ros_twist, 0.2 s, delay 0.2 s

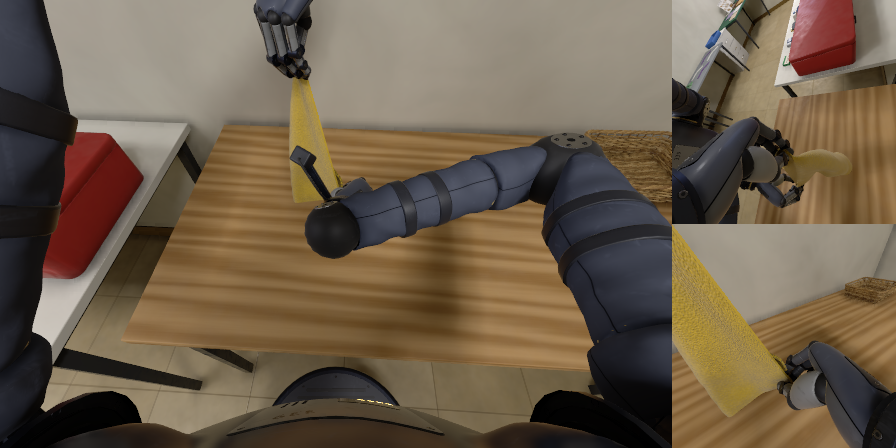R 489 -1 153, 52 38 -77, 59 -81 0, 0, tips 14 46 121, 23 55 126, 3 55 125, -12 50 122, -27 51 109. L 561 57 385, 9 -13 -99, 55 -82 16, 0, tips 15 -53 119, 24 -59 126, 3 -56 125, -13 -51 122, -27 -54 109. Base. Head 0 55. Camera 122 0 583, 57 0 -82, 0 -100 0

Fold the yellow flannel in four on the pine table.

right_twist: {linear: {x: 0.003, y: -0.047, z: 0.020}, angular: {x: -0.16, y: 0.12, z: 0.16}}
right_gripper: {position: 0.000}
right_thumb: {thumb_x: 0.000, thumb_y: 0.000, thumb_z: 0.000}
right_index: {index_x: 0.000, index_y: 0.000, index_z: 0.000}
right_middle: {middle_x: 0.000, middle_y: 0.000, middle_z: 0.000}
right_ring: {ring_x: 0.000, ring_y: 0.000, ring_z: 0.000}
right_little: {little_x: 0.000, little_y: 0.000, little_z: 0.000}
left_twist: {linear: {x: -0.006, y: 0.027, z: -0.013}, angular: {x: -0.08, y: -0.08, z: -0.01}}
left_gripper: {position: 0.000}
left_thumb: {thumb_x: 0.000, thumb_y: 0.000, thumb_z: 0.000}
left_index: {index_x: 0.000, index_y: 0.000, index_z: 0.000}
left_middle: {middle_x: 0.000, middle_y: 0.000, middle_z: 0.000}
left_ring: {ring_x: 0.000, ring_y: 0.000, ring_z: 0.000}
left_little: {little_x: 0.000, little_y: 0.000, little_z: 0.000}
cmd_vel: {linear: {x: 0.000, y: 0.000}, angular: {z: 0.00}}
head: {pan: 0.00, tilt: 0.00}
